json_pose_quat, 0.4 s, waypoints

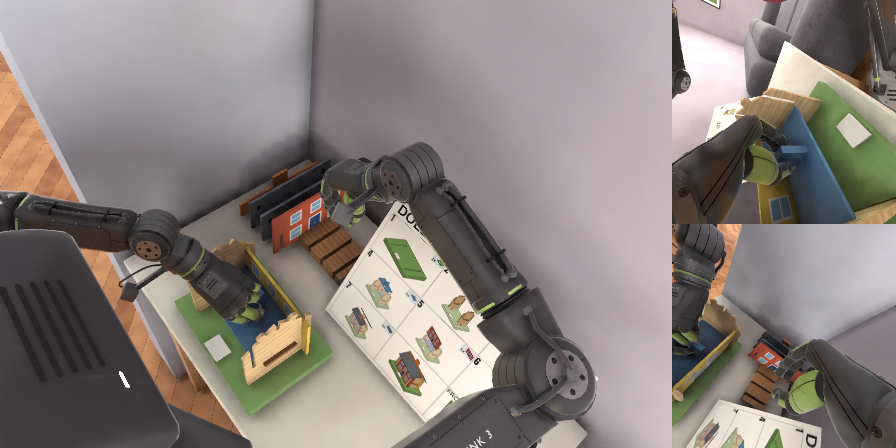R 519 -82 1042, 3 -2 -100, 48 88 -1, 17, tips 15 31 124, 23 63 125, 6 63 125, -10 40 66, -21 39 60. L 377 34 874, 43 -27 -86, 48 88 -3, 7, tips 15 -36 125, 24 -58 125, 6 -59 126, -10 -43 56, -22 -42 51. Base. Camera 7 -214 1744, 56 16 -81, 36 -93 7
{"right": {"position": [0.519, -0.082, 1.042], "rotation": [0.018, 0.246, 0.969, -0.008], "gripper": 0.017, "thumb": [0.015, 0.031, 0.124], "index": [0.023, 0.063, 0.125], "middle": [0.006, 0.063, 0.125], "ring": [-0.010, 0.040, 0.066], "little": [-0.021, 0.039, 0.060]}, "left": {"position": [0.377, 0.034, 0.874], "rotation": [0.251, 0.236, 0.935, -0.078], "gripper": 0.007, "thumb": [0.015, -0.036, 0.125], "index": [0.024, -0.058, 0.125], "middle": [0.006, -0.059, 0.126], "ring": [-0.010, -0.043, 0.056], "little": [-0.022, -0.042, 0.051]}, "base": [0.000, 0.000, 0.000]}

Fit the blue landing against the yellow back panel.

{"right": {"ring": [-0.010, 0.041, 0.065]}, "left": {"position": [0.376, 0.033, 0.873], "rotation": [0.251, 0.232, 0.937, -0.078], "gripper": 0.000, "thumb": [0.017, -0.049, 0.121], "index": [0.022, -0.048, 0.122], "middle": [0.006, -0.055, 0.124], "ring": [-0.011, -0.043, 0.056], "little": [-0.021, -0.042, 0.051]}}
